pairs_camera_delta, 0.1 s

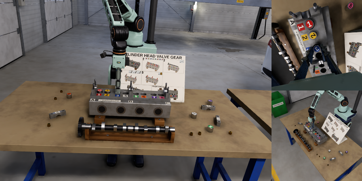R -92 -11 1117, -7 92 39, -4 -39 92, 29. Base. Camera 1387, 7 -92 -39

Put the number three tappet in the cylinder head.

position x=+0 y=+2 z=+1 grip=-29 | base forward=+0 left=+0 turn_left=+0.0
